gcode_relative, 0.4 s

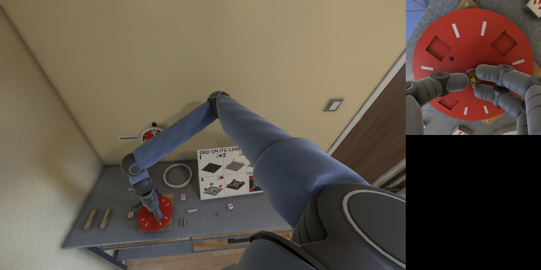R 556 1 40, 0 0 -100, 98 21 0, 7, tips 0 -18 159, 15 12 160, -15 12 161. Base. Camera 132 -47 841, 67 -38 -63, -49 -87 0

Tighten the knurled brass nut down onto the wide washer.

G91 G1 X-0.7 Y-1.8 Z0.2 A0.0 B0.0 C0.0 S5.5
M100 (thumb) 0.0 -2.7 2.4
M100 (index) 0.0 0.4 0.8
M100 (middle) 0.0 1.4 0.9
